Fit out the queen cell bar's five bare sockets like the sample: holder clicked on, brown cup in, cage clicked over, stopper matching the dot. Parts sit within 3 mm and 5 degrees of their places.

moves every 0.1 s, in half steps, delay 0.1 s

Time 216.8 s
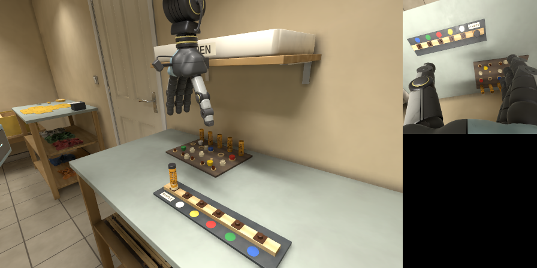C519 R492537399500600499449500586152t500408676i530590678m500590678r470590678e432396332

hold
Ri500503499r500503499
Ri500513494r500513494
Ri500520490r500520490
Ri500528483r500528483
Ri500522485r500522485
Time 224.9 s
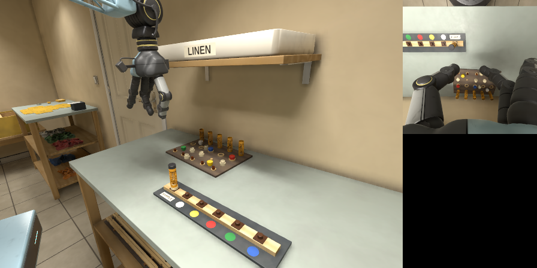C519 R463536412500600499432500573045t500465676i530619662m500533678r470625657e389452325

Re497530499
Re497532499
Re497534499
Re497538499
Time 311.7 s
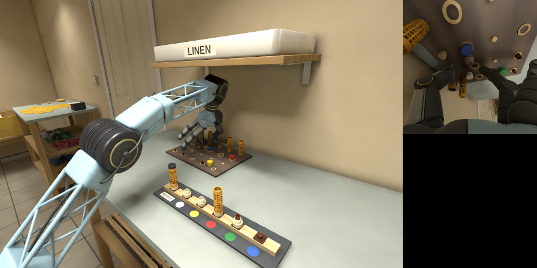C519 R504591480484594530407496463042t500466676i530625657m500532678r470625657e443549372

R502502499
hold
R500502500
hold
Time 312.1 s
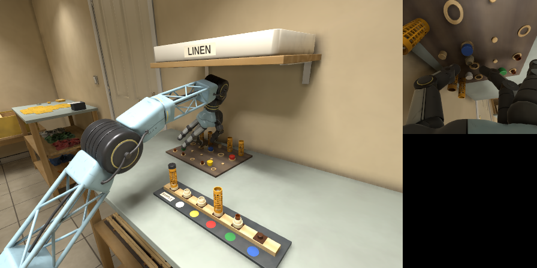C519 R504591480484594530407496463042t500466676i530625657m500532678r470625657e443549372

hold
hold
R499510498t500501500m500498500
R499522498t500505500m500495500e492492498
R499526498m500495500
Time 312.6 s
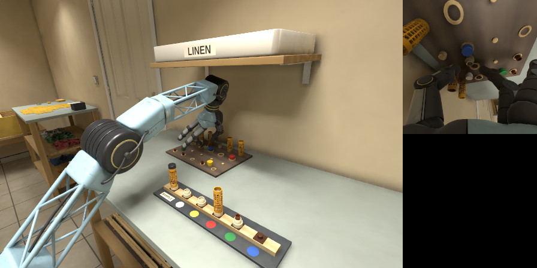C519 R504593480484594530407496463041t500466676i530625657m500531678r470625657e442549372

R498520501t500505500m500495500
R500512500t500505500m500495500
R500506500t500505500m500495500
Rt500504500m500495500
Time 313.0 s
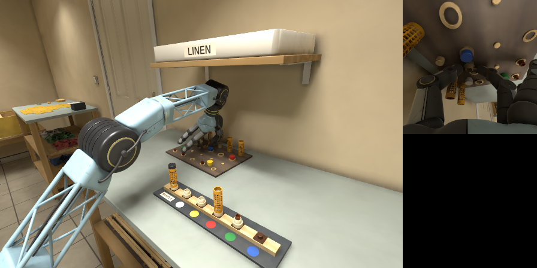C519 R504596480484594530407496463029t500472676i530625657m500525678r470625657e442548372

R500502500t500504500m500495500
Rt500504500m500495500
Rt500504500m500495500
Rt500504500m500495500
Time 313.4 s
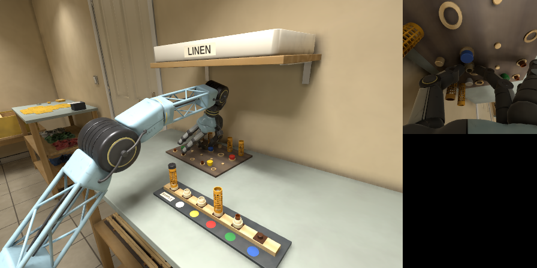C519 R504597480484594530407496463018t500477676i530625657m500518678r470625657e442548372

Rt500499500m500498500
Rt500502499i500498502m500495498r500498502
Rt500503499i500493506m500494497r500495505
Rt500505499i500493506m500494498r500493506
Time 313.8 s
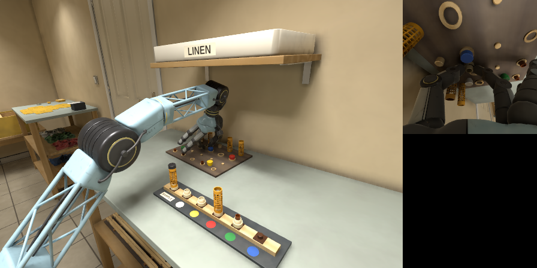C519 R504597480484594530407496463016t500477676i530623659m500516678r470623658e442548372

R499490498i500492506r500492506
R496472498i500492506r500493506
R480462491500504500500i500492506r500492506
R455464479500510500500t500503499i500493505m500496498
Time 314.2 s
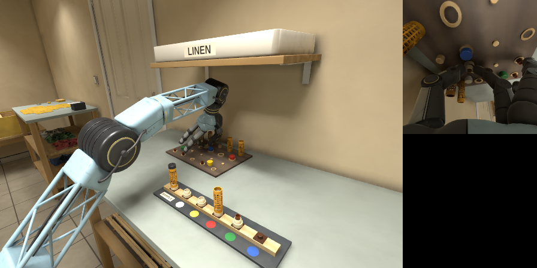C519 R503593480484594530407496463015t500479676i530613666m500517678r470615665e441547371

R446472454500516500500i500496502r500500499
R455484427500518500500i500499500r500507495e445424409
R476496405500522500500
R499502393500524500500
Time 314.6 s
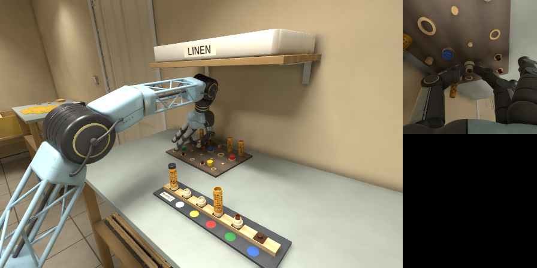C519 R494590464489594533403497478015t500479676i530609668m500517678r470614666e429532355

R517498386498524501500m500495499
R532498384499526503500i500499501m500494499
R537494385498526501500i500498502m500494498r500499500
R539490388500526500500i500497502r500499501
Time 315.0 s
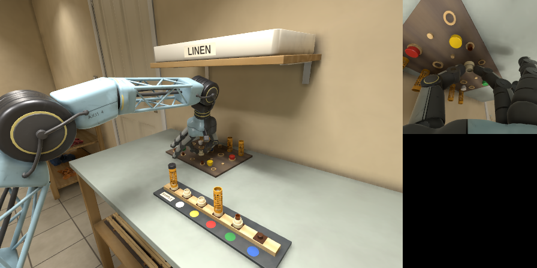C519 R499589444494594534400496493015t500478676i530609669m500517678r470615665e419524341

R540488390498524501500t500504499i500498501
R540484390498526501500t500503499m500496499r500497502
R540480390498526501500i500502499r500499500
R538474389499526498500r500501499
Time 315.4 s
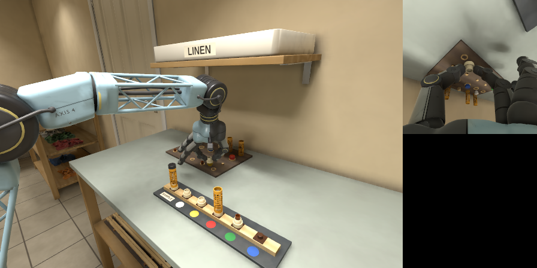C519 R508586419501594535401495514015t500478676i530608669m500517678r470613667e412520332

R539470391499524498500i500502499r500499500
R535466393498524501500i500501499r500497502
R535462393498520501500
R534458394
